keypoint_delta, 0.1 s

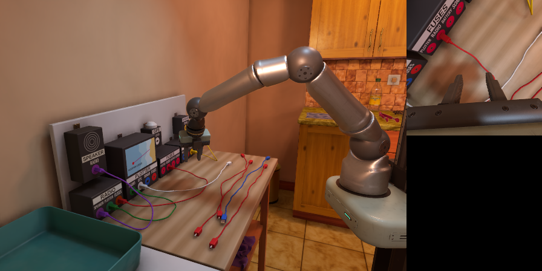R -48 353 974, -11 93 34, 96 1 30, 41. Base. Camera 454, 0 26 97, 100 1 0

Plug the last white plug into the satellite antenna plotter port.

R527501531521500519526499489 B500500500
